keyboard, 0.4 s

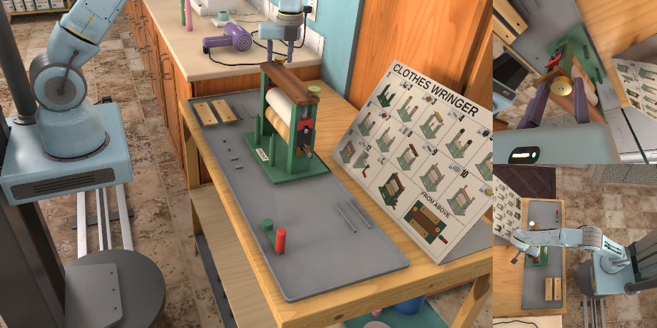R 111 394 1035, 0 100 1, 100 0 0, 40. Base. Camera 644, 0 58 81, 100 -1 0

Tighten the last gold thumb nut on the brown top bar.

> a5 w12 q40
